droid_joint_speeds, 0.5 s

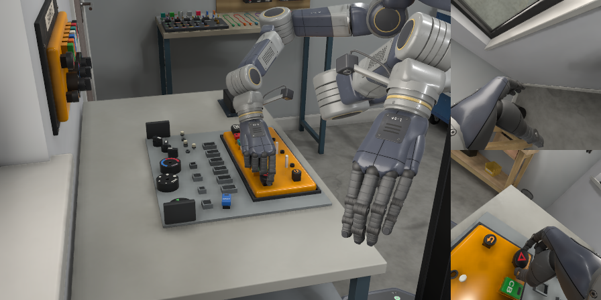R joints 28 80 -102 80 111 -51 -49, 466 -7 54, -5 -1 -100, -1 100 -1, 23, tips 17 19 124, 18 70 126, 6 45 63, -10 43 56, -22 41 51. L joints -1 83 58 91 -58 -93 -35, 473 506 282, 0 0 -100, -73 -68 0, 96, tips 15 12 123, 21 -106 124, 4 -106 125, -13 -107 122, -28 -104 102. Torso joints 608. Base. Camera 785 1051 673, -18 -88 -45, -98 21 -1

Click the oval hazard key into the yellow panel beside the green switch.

[0.01, 0.02, 0.02, 0.01, 0.00, -0.02, 0.01, 0.67, -0.002, -0.021, 0.002, -0.004, 0.026, 0.003, 0.000, -0.003, 0.012, 0.001, -0.001, 0.009, -0.001, -0.002, 0.006, 0.00, 0.00, 0.00, 0.00, 0.00, 0.00, 0.00, 0.00, 0.000, 0.000, 0.000, 0.000, 0.000, 0.000, 0.000, 0.000, 0.000, 0.000, 0.000, 0.000, 0.000, 0.000, 0.000, 0.000, 0.000, 0.000, 0.000]
